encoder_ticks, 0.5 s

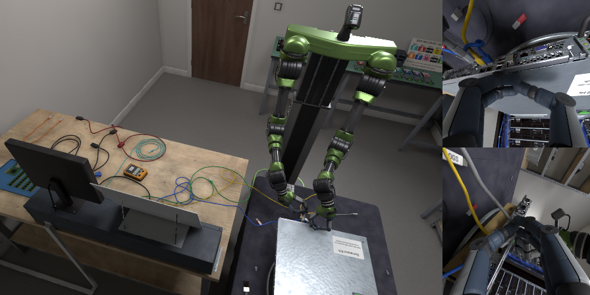R joints -8 13 77 30 -59 -88, 624 29 934, 28 93 -25, -35 34 87, 0, tips 0 -8 145, 12 4 147, -12 6 147. L joints -18 27 71 -41 -72 -81, 724 80 940, 43 -17 -89, 39 92 1, 0, tips 0 4 127, 12 -2 125, -12 -3 130. Torso joints 704. Base. Camera 1466 -333 2107, -70 -11 -70, -24 97 8
1954,2193,2926,2384,1372,1049,0,0,-8,145,12,4,147,-12,6,147,1845,2352,2855,1585,1233,1130,0,0,4,127,12,-2,125,-12,-3,130,704,0,0,2048

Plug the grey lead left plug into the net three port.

1924,2245,2940,2222,1258,1046,0,0,15,133,12,-13,137,-12,-11,138,1846,2351,2843,1582,1241,1138,0,0,5,127,12,-5,130,-12,-2,130,703,0,0,2048
